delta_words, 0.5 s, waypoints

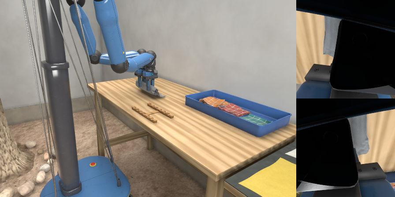R 20 422 1442, 1 100 1, 84 -1 54, 21. L -40 421 1534, 1 100 1, -84 1 -55, 21. Base. Camera 478, 0 32 95, 100 -1 0

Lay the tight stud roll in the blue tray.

R right 8 up 63 away 5 tipaway 2 tipright 3 close 6 L right 8 up 63 away 5 tipaway 2 tipright 3 close 5 B500500500
